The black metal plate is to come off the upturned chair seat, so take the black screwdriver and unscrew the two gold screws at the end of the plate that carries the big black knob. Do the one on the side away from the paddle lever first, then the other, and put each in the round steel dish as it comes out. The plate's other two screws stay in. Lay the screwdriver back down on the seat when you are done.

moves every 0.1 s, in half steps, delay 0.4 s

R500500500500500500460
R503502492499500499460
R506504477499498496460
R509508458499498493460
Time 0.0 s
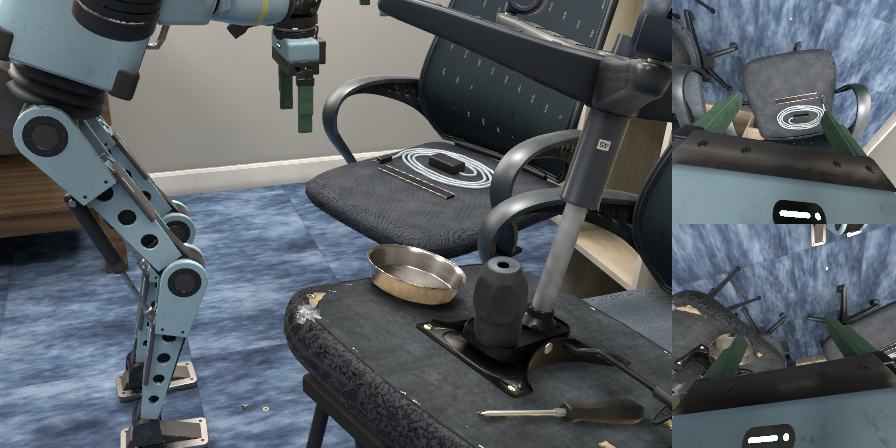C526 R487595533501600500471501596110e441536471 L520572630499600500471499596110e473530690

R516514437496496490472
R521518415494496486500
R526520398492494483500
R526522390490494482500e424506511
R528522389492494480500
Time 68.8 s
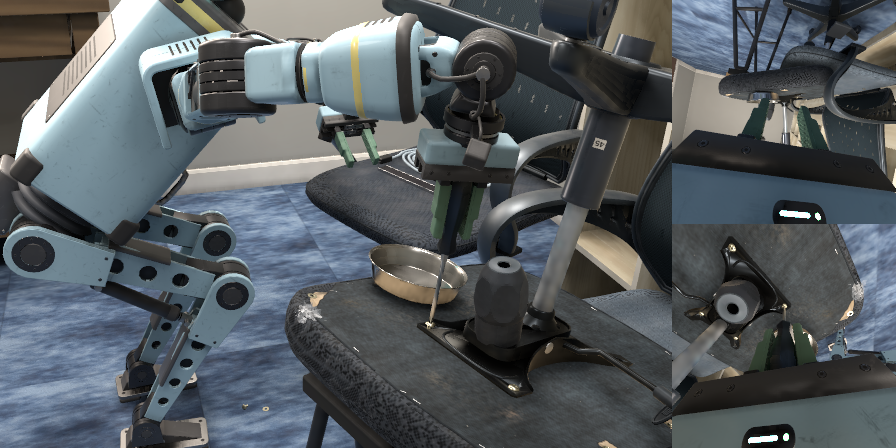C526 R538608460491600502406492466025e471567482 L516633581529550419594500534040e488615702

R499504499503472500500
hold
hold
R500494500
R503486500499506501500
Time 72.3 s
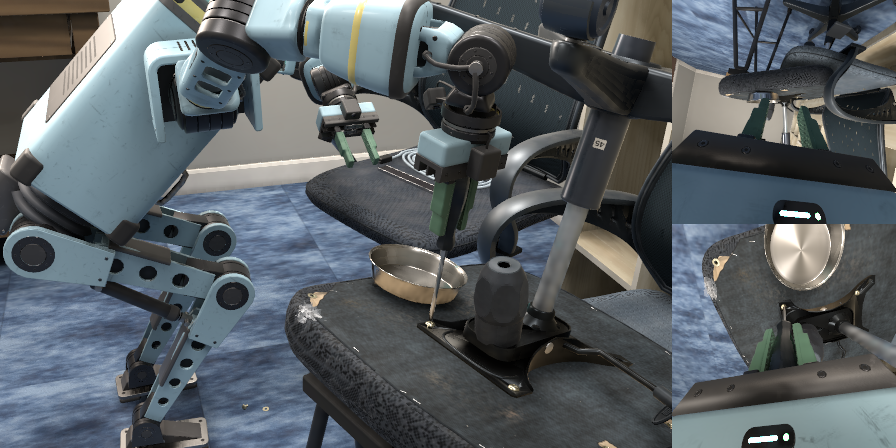C526 R537607462491600503567504574025e471552490 L516633581529550419594500534040e488615702

R500504492509388497500e499522487
R500500492507390496500
R500500492507390496500
R503502492507390496500e501516493
R504502493507392496500e504512496
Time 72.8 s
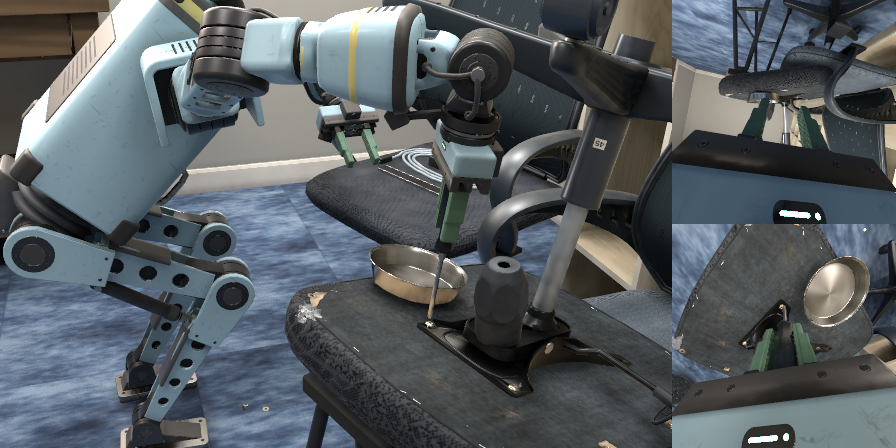C526 R537608462490599504481494598025e470558486 L516633581529550419594500534040e488615702

R504502493506392497500e501516496
R504502493507390496500e503516494
R504502493507390496500e501514496
R504500496506392494500e500514494
R506500497507392496500
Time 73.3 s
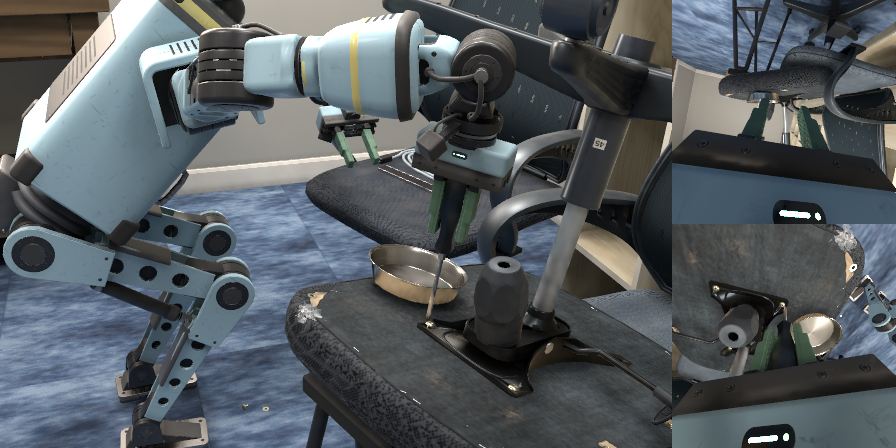C526 R538608461490599504407489535026e471563484 L516633581529550419594500534040e488615702

R506500500509390494500
R506500500509400494500e499510496
R506500500506436494500
hold
hold
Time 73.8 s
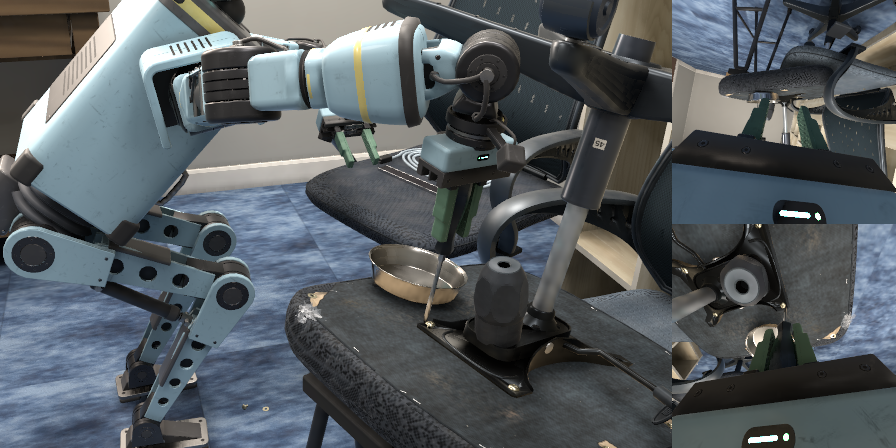C526 R538608460489599503429494430025e472568482 L516633581529550419594500534040e488615702

hold
R503492500
R500484500497508497500
R499486501494546500500
R497494503491586503500e496474510
R497500503490606504500e494464514
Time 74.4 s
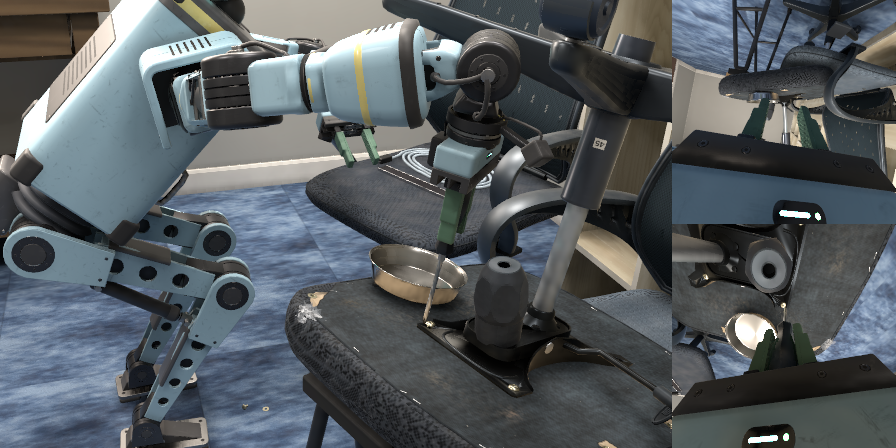C526 R539608460489599503452497413025e472569482 L516633581529550419594500534040e488615702

R496498501489608503500
R497500503489608503500e497478508
R499500501489608503500
R500498503489608503500
R499498504489608503500e501478513
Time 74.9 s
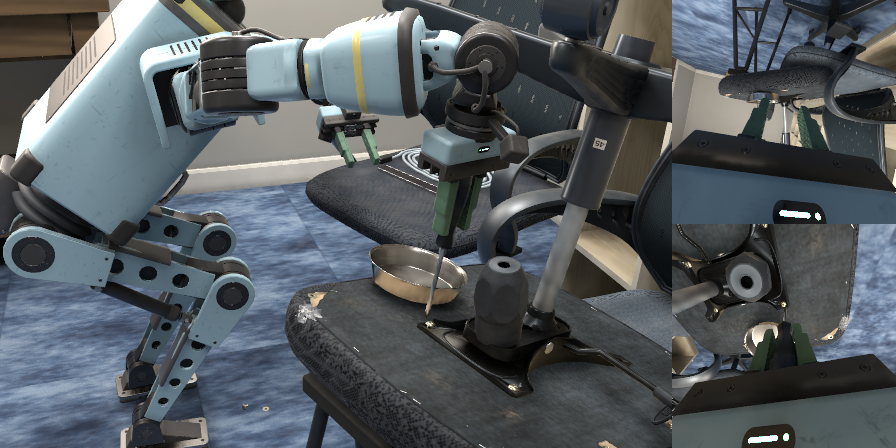C526 R538606461490599502409491459025e471563484 L516633581529550419594500534040e488615702

R500500503490608504500
R500500503491608503500e503476514
R500500503489608503500
R500498503489608503500
R501500501489606503500
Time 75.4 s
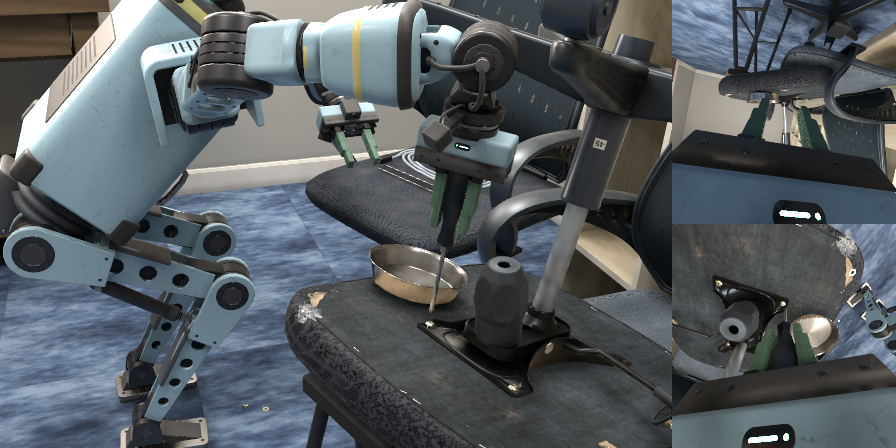C526 R538606462489599502418490557025e472557487 L516633581529550419594500534040e488615702

R501500501489604503500
R501500501489604503500
R501498501489606503500
R503500500490608501500e513478521
R503500500489610503500
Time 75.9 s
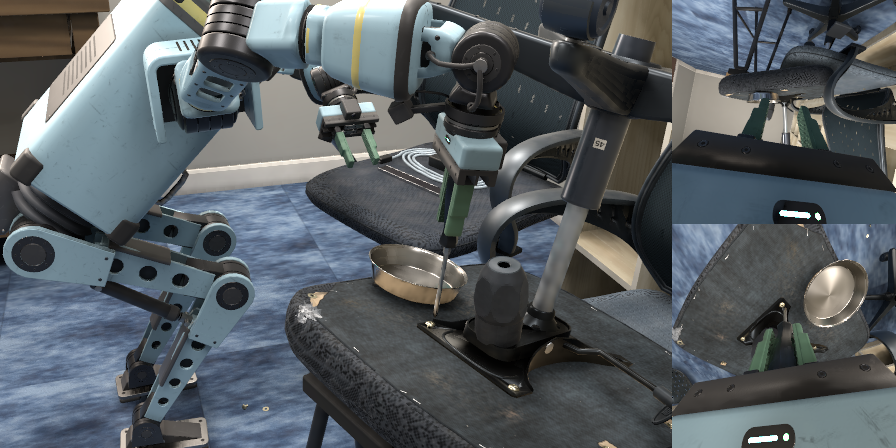C526 R538606462490599502505498600025e473552490 L516633581529550419594500534040e488615702

R503498500489608503500
R501500499490602501500
R499508499493568501500e511484517
R496518499499520501500e508490511
R497512500504464499500e497504494
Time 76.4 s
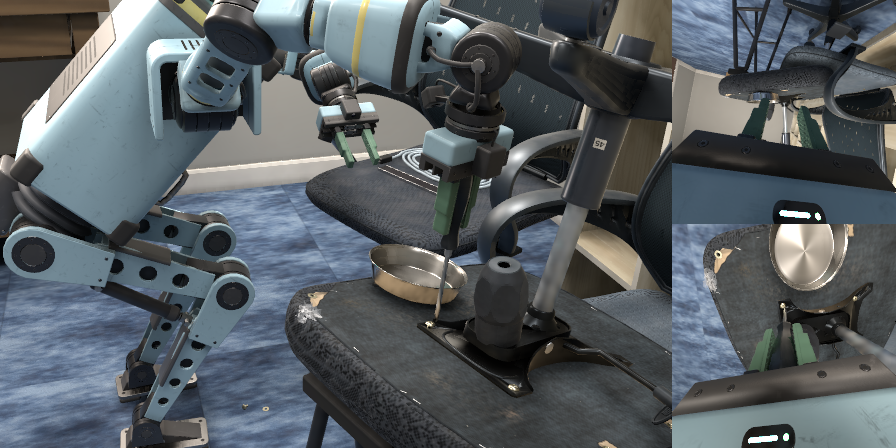C526 R539606462490599502587508549025e476546496 L516633581529550419594500534040e488615702

R496510501510416499500e487518479
R494504503514394500500e488524473
R496500504513392499500
R496498501511392500500
R496498501511392500500e495526480
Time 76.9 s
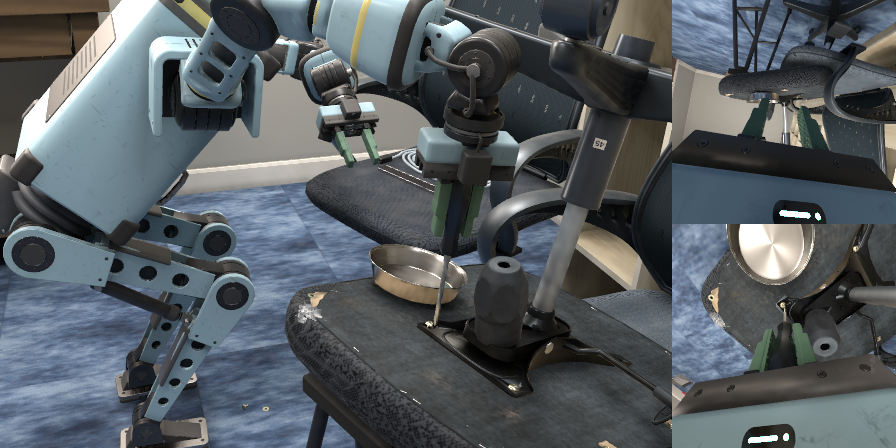C526 R539608462491600501595508531025e475546496 L516633581529550419594500534040e488615702

R497500500511392500500
R496500499511392500500
R497500497511392497500e494520483
R497500497511392497500
R499498499510390496500
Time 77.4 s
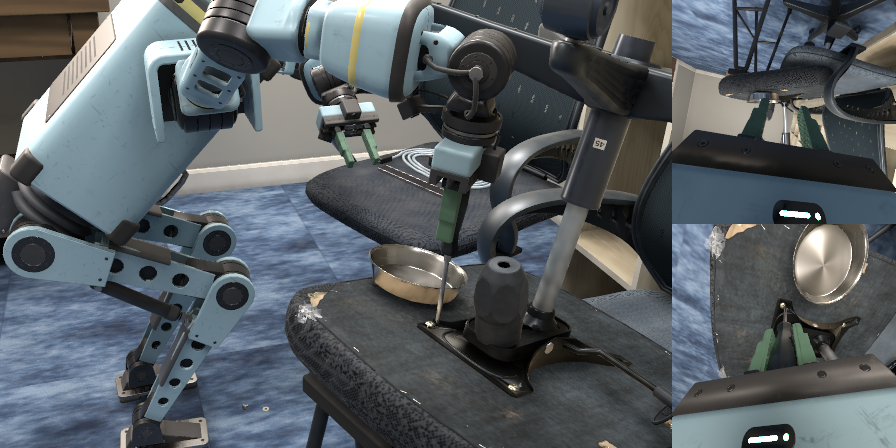C526 R538609462491600502533501594025e472551491 L516633581529550419594500534040e488615702

R500500497510392496500e497520489
R501500496511392497500
R500498497510394499500
R500498497510394496500e497518489
R501500499511392497500
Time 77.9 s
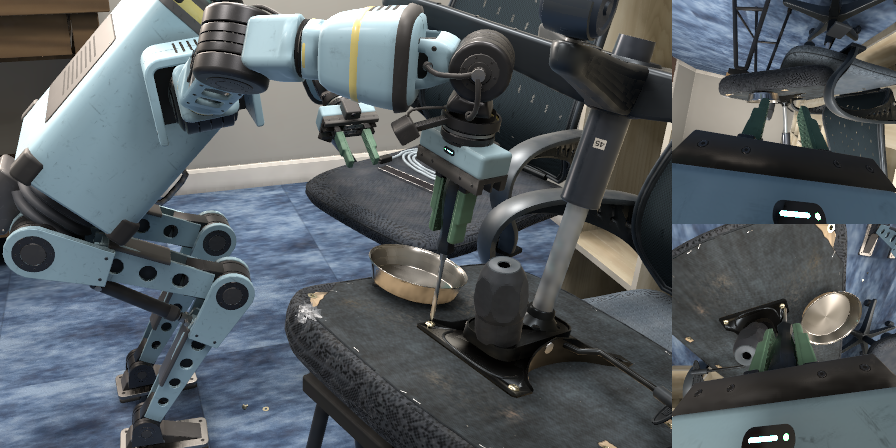C526 R537609461490599502429491570025e470559486 L516633581529550419594500534040e488615702

R503500500511392497500
R503500497511392497500e503516494
R501498499511392497500
R501500499510396496500
R503502500506434497500
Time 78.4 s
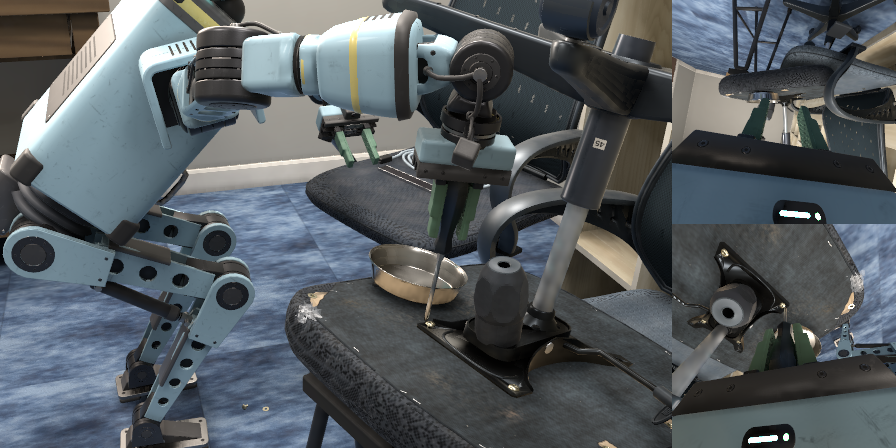C526 R537609461489599502403490476025e470565483 L516633581529550419594500534040e488615702

R500500500503476500500
R500498500
hold
R500500500500500500500
R500498500
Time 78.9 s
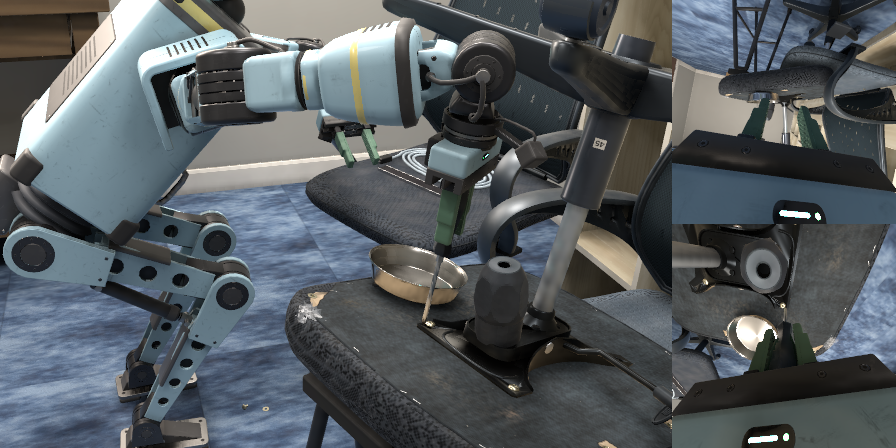C526 R538609460490599502450497413025e471568482 L516633581529550419594500534040e488615702

R501488501
R506480503500504500500
R510484499496542501500e514478514
R513496496490588501500e514478514
R507500496489608503500e507484510
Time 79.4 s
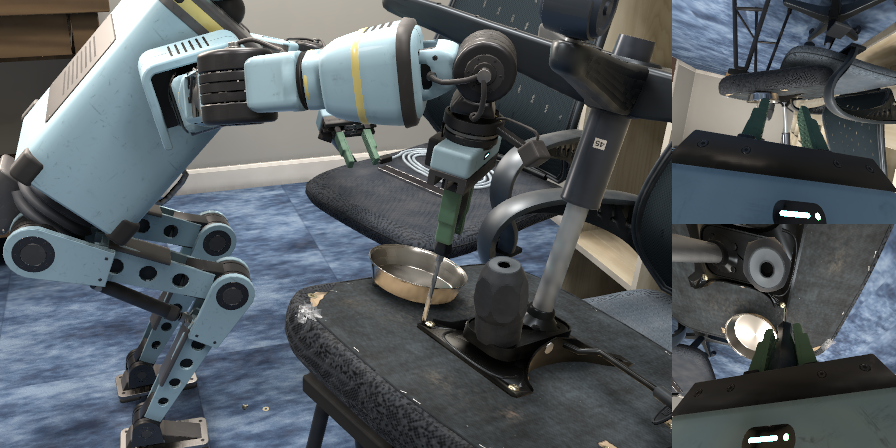C526 R538608460490599502451497413025e471567482 L516633581529550419594500534040e488615702

R499500496489612503500e500486506
R493498496489612503500
R490498498489614503500
R492498500487614504500e491480508
R491498503487612504500
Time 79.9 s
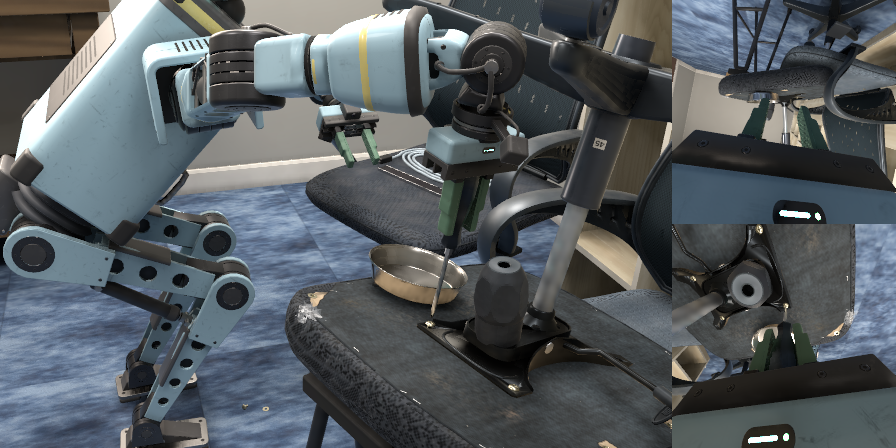C526 R540606460490599502405491470025e474563485 L516633581529550419594500534040e488615702

R493498504490612504500e497476511
R494498506489614503500e496476513
R494498506489614503500e496476513
R497500508489614503500e497476514
R499500507489614503500e501474516
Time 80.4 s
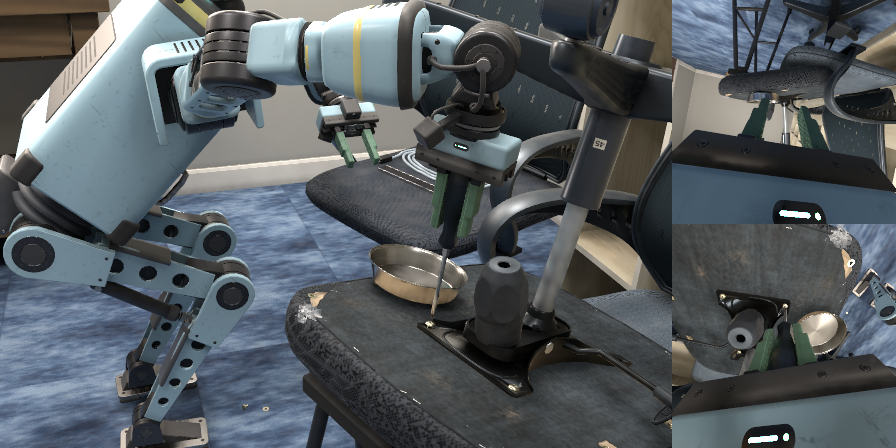C526 R538606460490599502428491569025e472558487 L516633581529550419594500534040e488615702

R500500508489612503500
R501498507489614503500e507474521
R503500506489614503500
R506498506489614503500e514474526
R506500506489614503500e518474527
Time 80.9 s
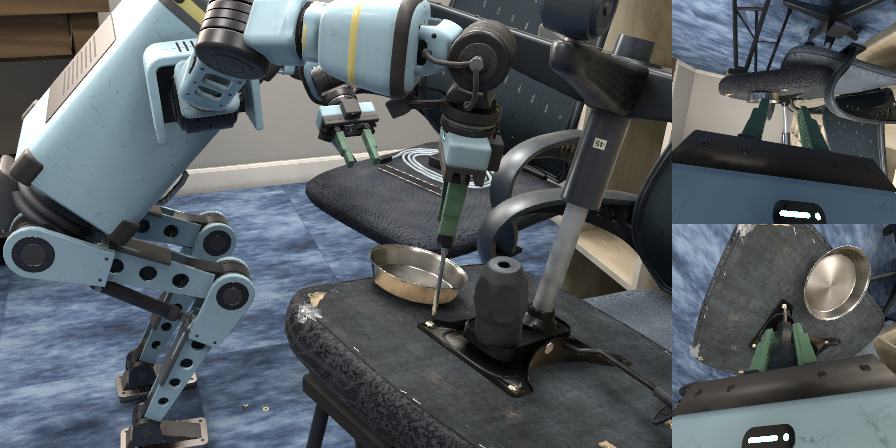C526 R537606462490599502527500596025e472551491 L516633581529550419594500534040e488615702

R507500504489612503500e520476528
R506500503489608503500e521480527
R504498501493570501500
R503498500497528500500
hold
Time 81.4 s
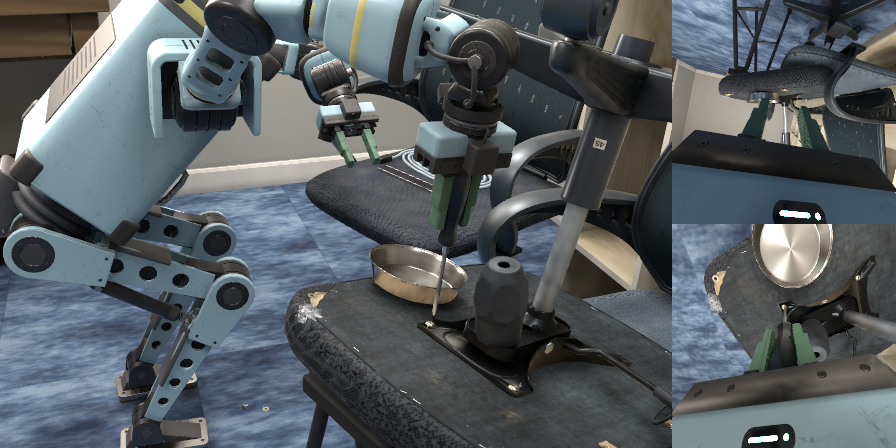C526 R538606463490599503597509522025e476544498 L516633581529550419594500534040e488615702

R500500500
hold
R497506497501500501500
R497514494503500503500
R499518496503500503500e500516486
R499514499503494500500e496512487
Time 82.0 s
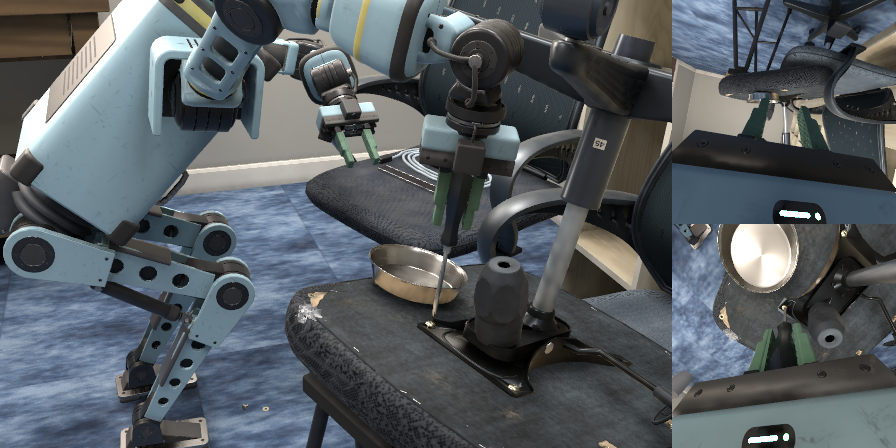C526 R539606464490600503599510490025e478543500 L516633581529550419594500534040e488615702

R496510499506458500500e492512486
R494510500510414499500e489518477
R494510497513390499500e486524474
R494510497516384499500e489528474
R496510496516386499500e490526476
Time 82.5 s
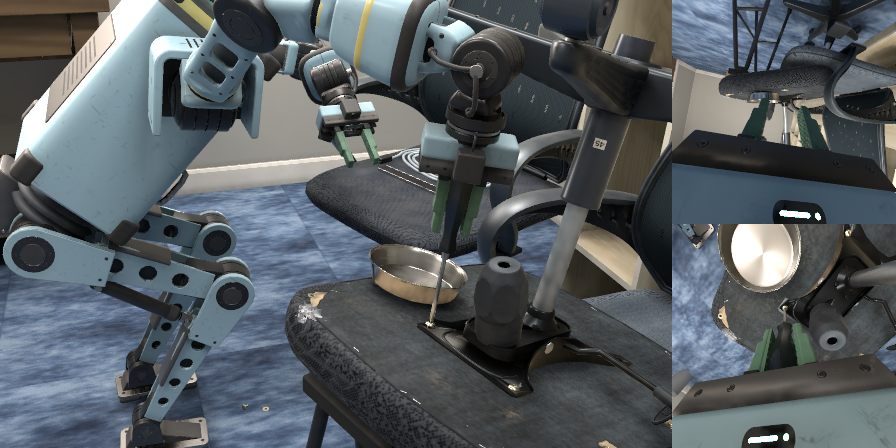C526 R538608463489599504599511503025e477545497 L516633581529550419594500534040e488615702

R496510496514386497500e489526477
R496510496514384497500e489526477
R499510496514384500500e495526480
R501510496514384500500e496526482
R501510496516386499500e494528483
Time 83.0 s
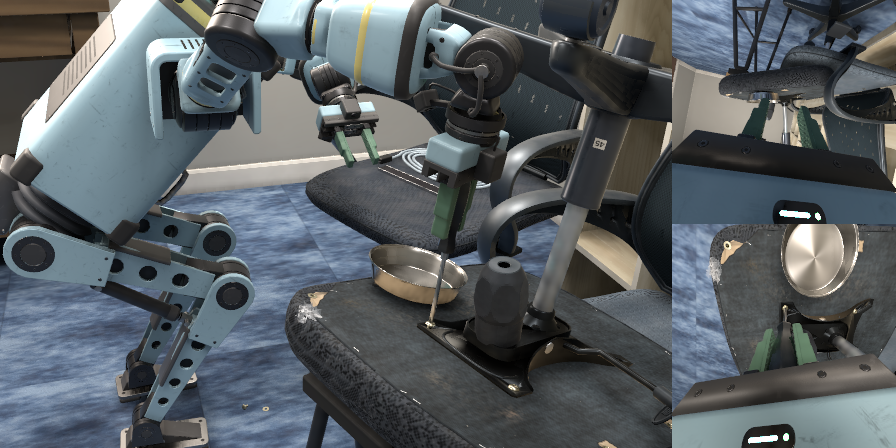C526 R537608462487599503556505583025e475550493 L516633581529550419594500534040e488615702

R501510496516386499500e496526484
R501510496516386499500e496526484
R503510497516384499500e496526484
R504510499514384500500e499526487
R506510500514384500500e497524489
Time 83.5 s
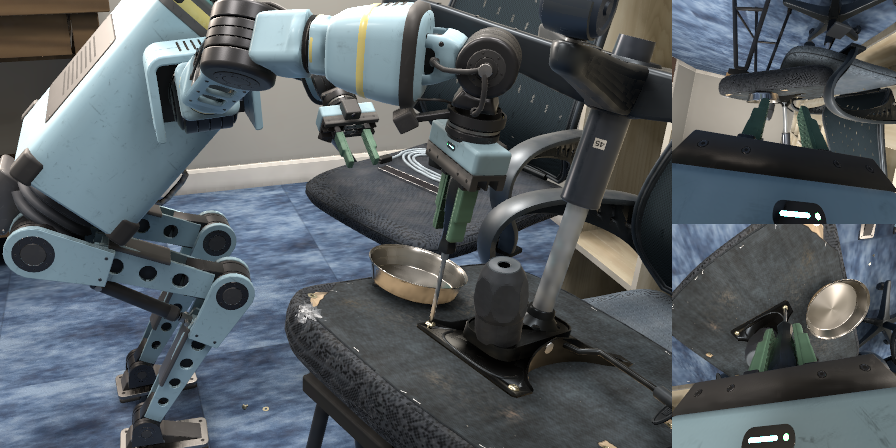C526 R538608461487599500455494589025e473556488 L516633581529550419594500534040e488615702

R504510501516384499500e497522489
R504510501516384499500e499522490
R503510503513384499500e497524489
R503510503513384499500e500524489
R503510503514390500500e499522493
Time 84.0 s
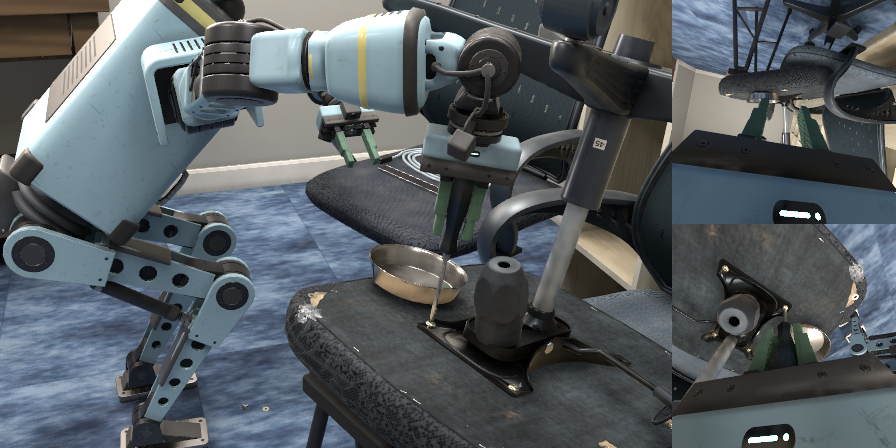C526 R539608460489599498401489502025e472562485 L516633581529550419594500534040e488615702

R501510501510428502500e501514496
R501508501504470501500
hold
hold
R500498500
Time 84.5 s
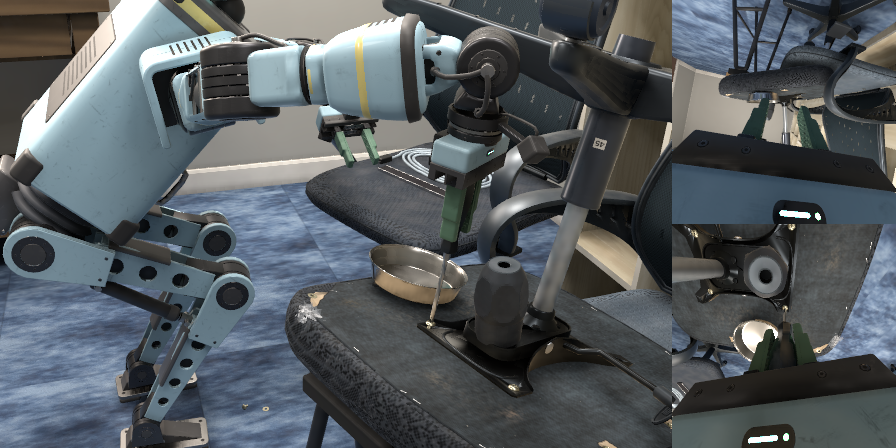C526 R540608461491600500449495414025e472567483 L516633581529550419594500534040e488615702

R501488501500508500500
R500486500496546501500
R499490499490588501500
R497498497487606501500e501482507
R494500497486610503500
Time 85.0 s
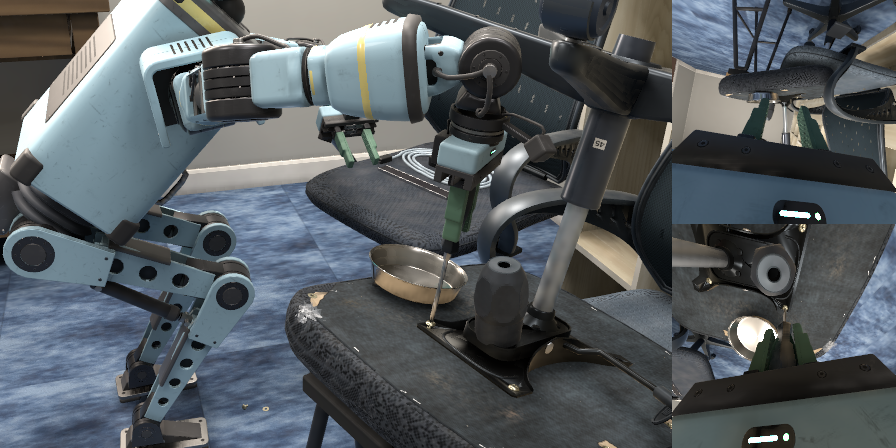C526 R540607461491600500449496414025e473566483 L516633581529550419594500534040e488615702

R494498497487610501500
R494500500489610503500e501480510
R494500500489612503500
R496498501486610503500
R494498503486610503500e503480511
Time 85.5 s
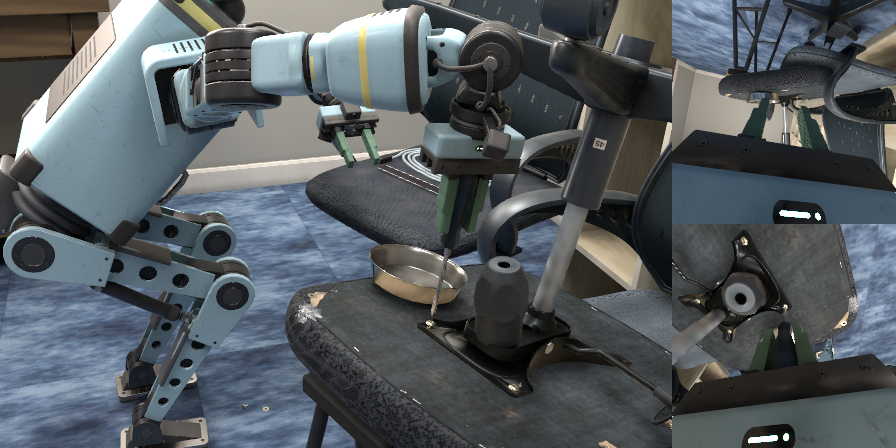C526 R539606460489599499401489491025e473562485 L516633581529550419594500534040e488615702

R496500504489612503500
R497498506487612501500
R499500504487610501500e503478514
R499498504489610503500
R499498504489610503500
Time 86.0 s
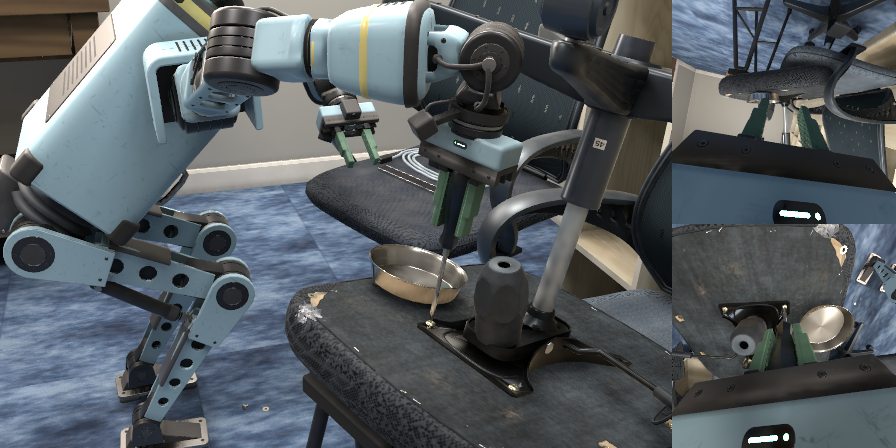C526 R538606461486599500443492582025e473557488 L516633581529550419594500534040e488615702

R500500506487610501500e506478514
R503500506487610501500
R503498506487610504500e510476521
R503500503489610503500
R504500501487612501500
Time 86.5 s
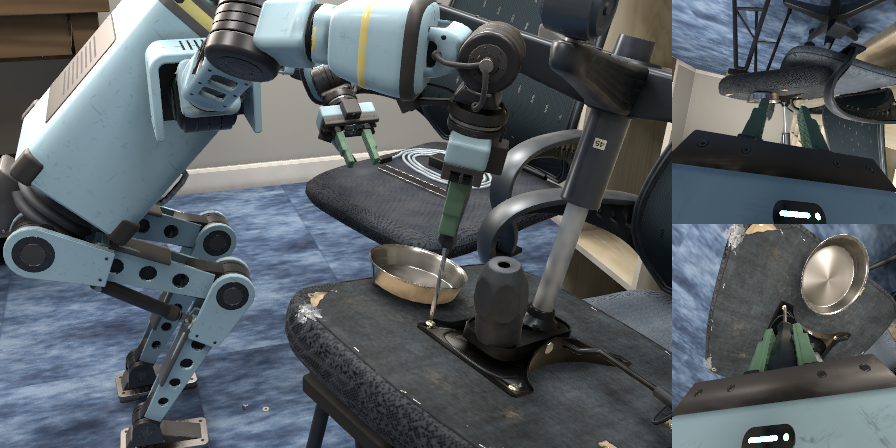C526 R538606462486599503542503591025e475552491 L516633581529550419594500534040e488615702

R504500501487604501500e511480523
R503500500493564501500
R501500501497524500500
hold
R500498500
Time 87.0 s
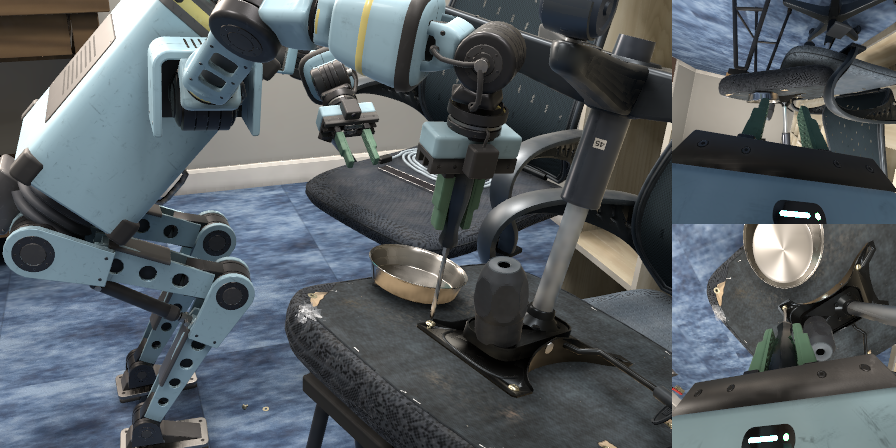C526 R539606463489599505598510519025e476547495 L516633581529550419594500534040e487615702

hold
R499504499
R499510499e496508490
R497512500e493510487
R497512500501492501500e493512487
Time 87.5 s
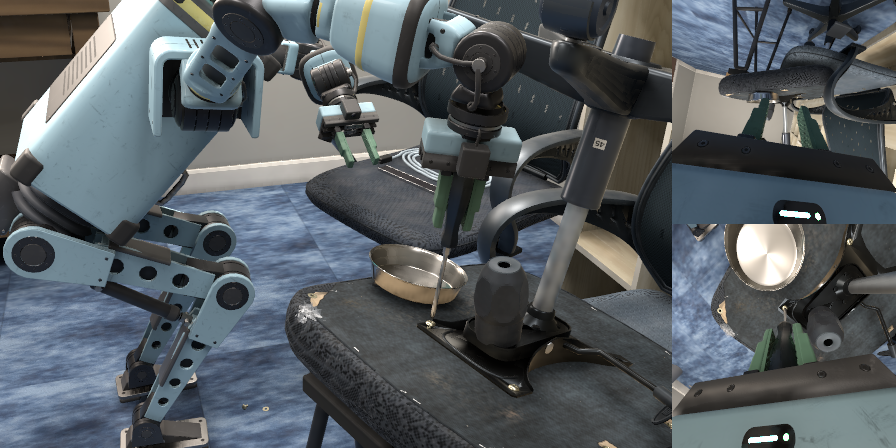C526 R539606463489599505599511500025e477545498 L516633581529550419594500534040e488615702

R496508501506454500500e492518483
R494508500511412500500e489524477
R494508497514392500500e489526477
R494508497516390499500e490524479
R494508497516392499500e493524482
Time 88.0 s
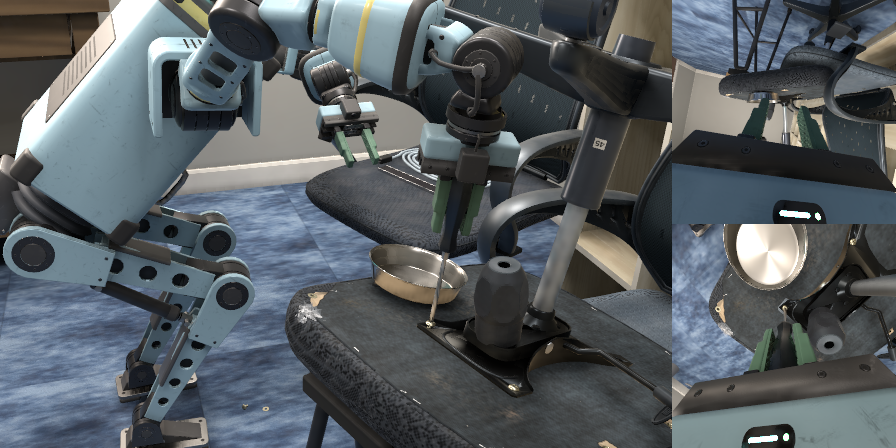C526 R538608463489599504598511514025e476548495 L516633581529550419594500534040e488615702

R496508499513394499500e494520486
R497508497514394500500e497518489
R497508497514390500500e497520486
R499508496516388499500e496522484
R499508496516388499500e496524484
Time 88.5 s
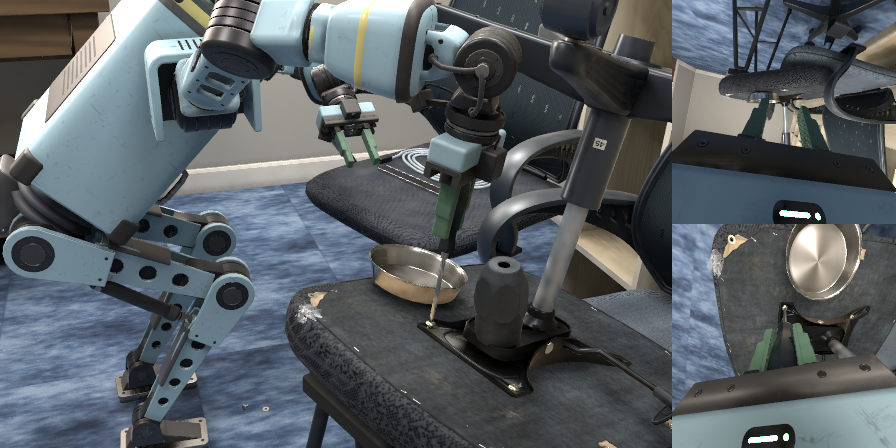C526 R537608462487599502541504591025e473553490 L516633581529550419594500534040e488615702

R500508497514388500500e496526484
R500508497514386500500e497526486
R501508499514386500500e499524487
R501508499514386500500e499522487
R503508500514388500500e500522489
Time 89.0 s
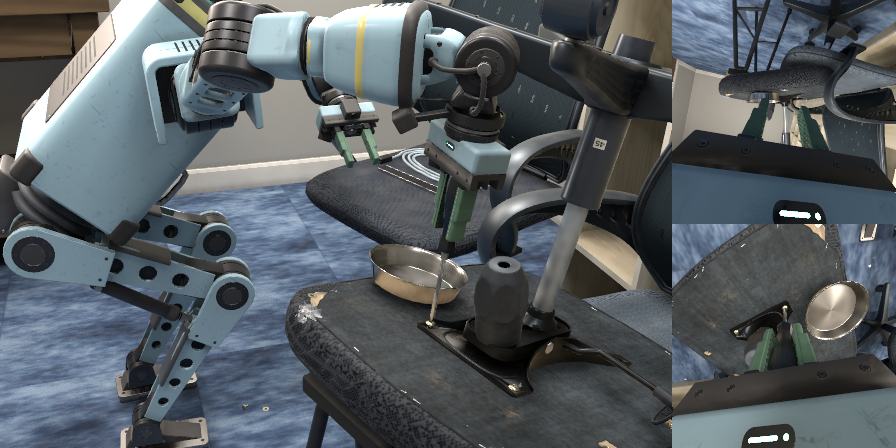C526 R538608461487599499443494582025e472558487 L516633581529550419594500534040e488615702

R503508500516388502500e502524490
R503508500516388502500e503522492
R503508500514388500500e503522492
R503508503514388500500e501522493
R503508503514390500500e503520494
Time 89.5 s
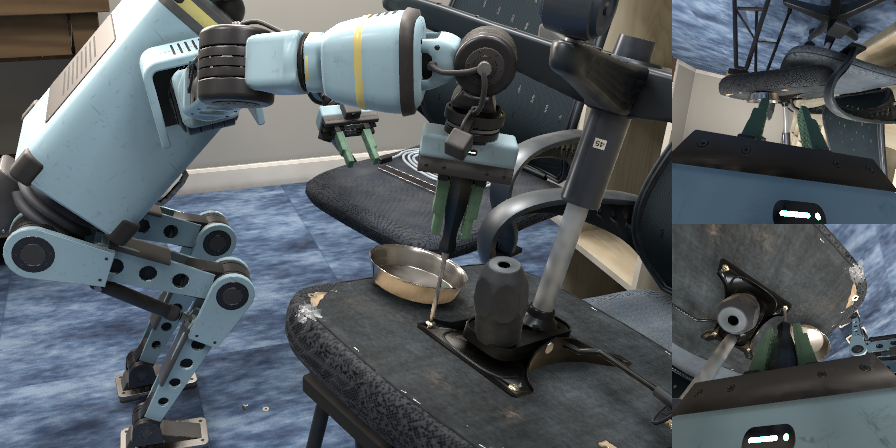C526 R539608460490599498401490502025e471562484 L516633581529550419594500534040e488615702

R500508503510424502500
R499508501504468501500
hold
hold
R500496500
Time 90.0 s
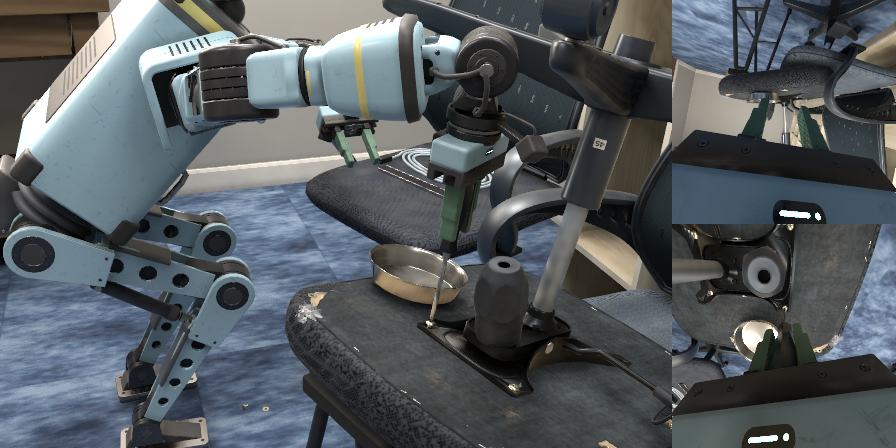C526 R540608461492600500448496415025e472567482 L516633581529550419594500534040e488615702

R501486501500506503500
R500486500496546501500
R499492499490588501500
R496498499487606501500e497482506
R496500499487610501500
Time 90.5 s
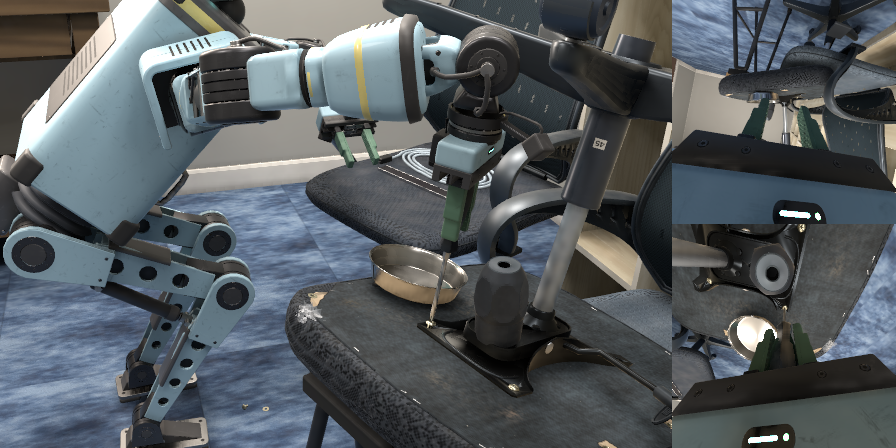C526 R540607461491600500449496414025e472567483 L516633581529550419594500534040e488615702

R494498500489612503500
R494500500489610503500e501480510
R494500500487610504500
R494498503486610503500
R497500503486612503500e503480511
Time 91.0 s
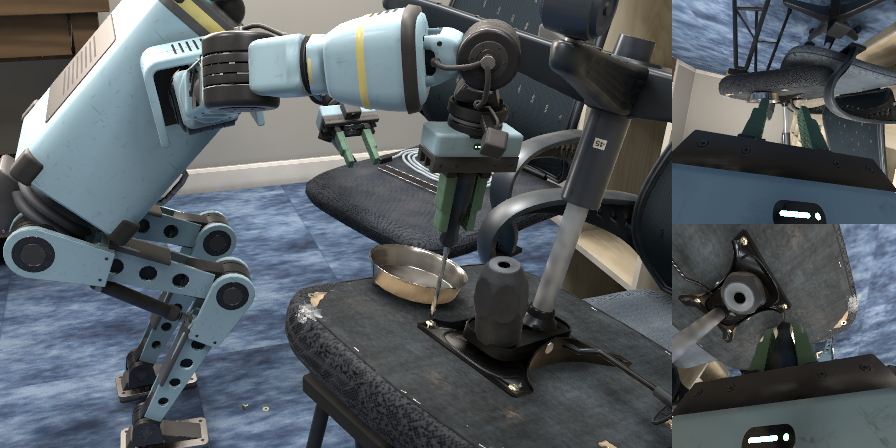C526 R539606461489599499401489491025e472563484 L516633581529550419594500534040e488615702

R499498504487610501500
R497498506489610503500
R497500506489612503500e506480514
R499500504487612501500
R501498504487612501500
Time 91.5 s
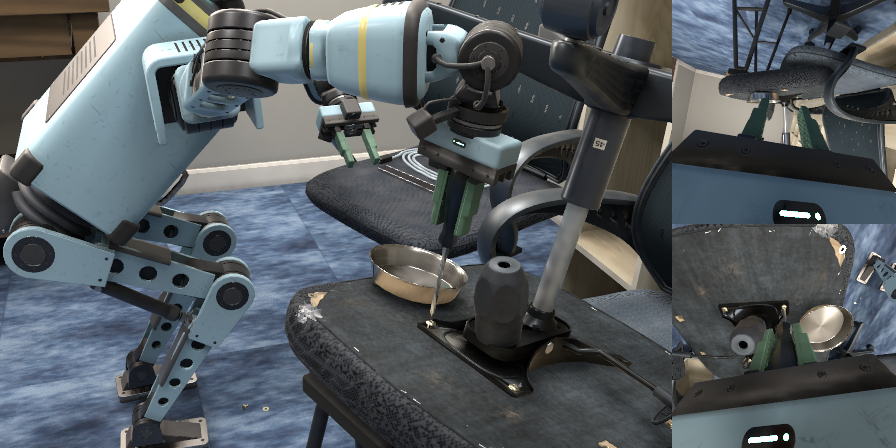C526 R538606461486599500435491575025e473558487 L516633581529550419594500534040e488615702

R501498504489610503500e508478517
R503500503489610503500
R504500504486610503500
R503500503486610503500e508478520
R504500501487612501500
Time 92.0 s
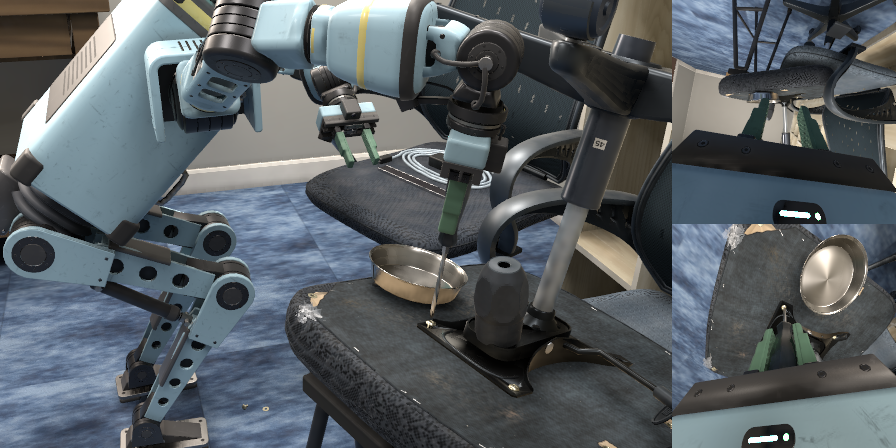C526 R538606462486599503542503591025e474552491 L516633581529550419594500534040e488615702

R504500501487604501500
R503500500493564501500
R501498499497524500500
R500500500500504500500
hold
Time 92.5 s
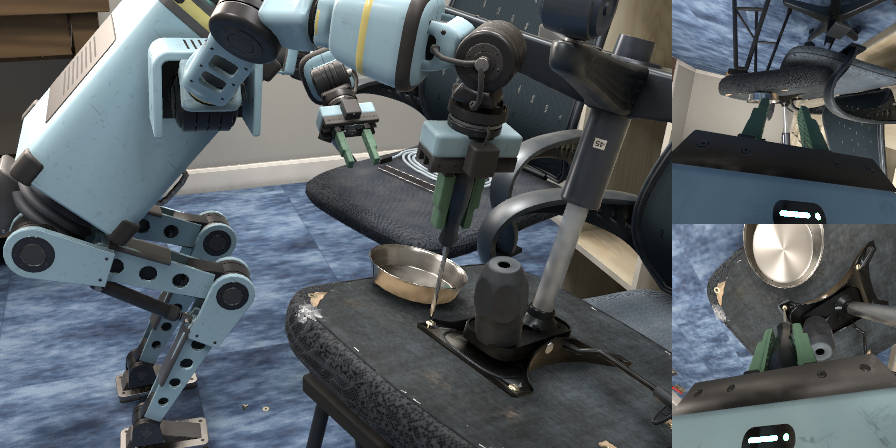C526 R539606463489599504599511511025e477547496 L516633581529550419594500534040e488615702

hold
hold
R499504499
R499510499
R497514500e493508490
R497512500500492500500e489512486
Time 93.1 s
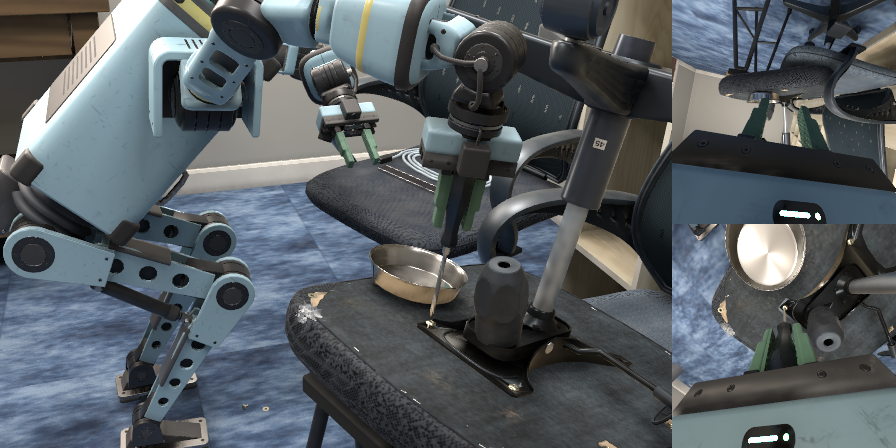C526 R539606463489599504599511500025e477546496 L516633581529550419594500534040e488615702

R494508500506454500500e492518483
R493508499511412500500e492522480
R493508499514392500500e493526479
R494508497514390500500e495526480
R494508497514392500500e496522484
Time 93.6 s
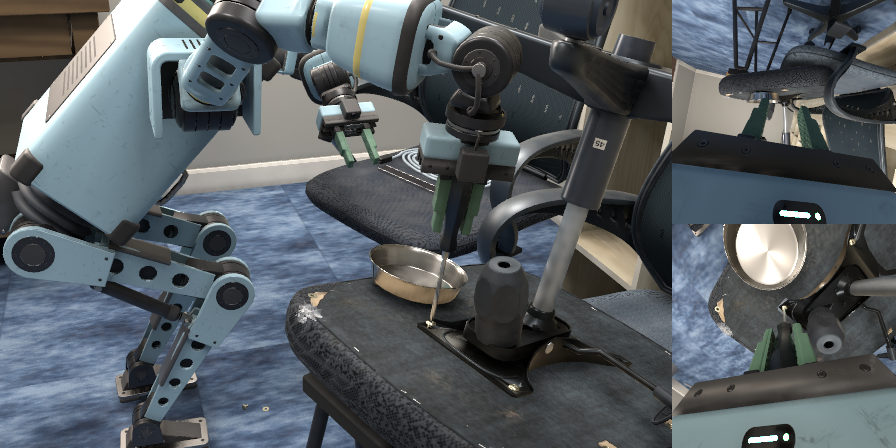C526 R539608463489599504598510514025e475549494 L516633581529550419594500534040e488615702

R494508497514394500500e497516489
R496508496514394500500e496518487
R497508497514390500500e496522484
R497508497514388500500e496524484
R499508496514388500500e497526486
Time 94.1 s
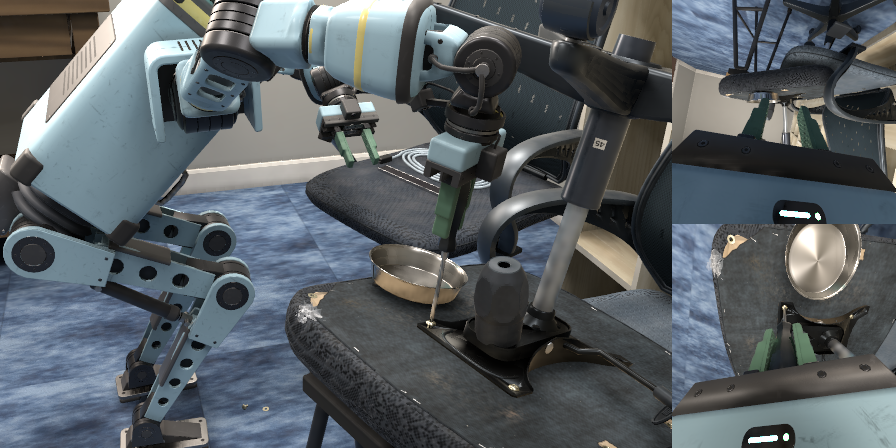C526 R537607462487599502541503591025e473553490 L516633581529550419594500534040e488615702

R499508496514388500500e499524487
R500508497514386500500e499524487
R501508499514386500500e499524487
R503508497514386500500e500522489
R501508499514388500500e503522489
